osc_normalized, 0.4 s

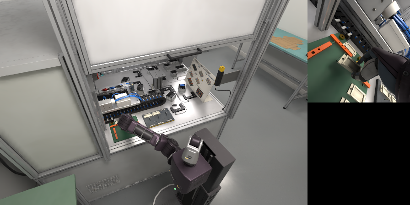R 185 -669 68, -7 -2 -100, -3 -100 2, 15, tips 12 20 104, 13 57 106, 6 37 56, -8 33 51, -18 33 46. Base. Camera 428 302 1252, -34 -64 -69, -88 47 0

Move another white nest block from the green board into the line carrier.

[-0.528, -0.062, 0.164, -0.029, -0.065, 0.012, 1.00, 0.000, 0.000, 0.000, 0.000, 0.000, 0.000, 0.000, 0.007, -0.015, 0.000, 0.003, -0.008, -0.002, 0.003, -0.010, 0.000, 0.000, 0.000]
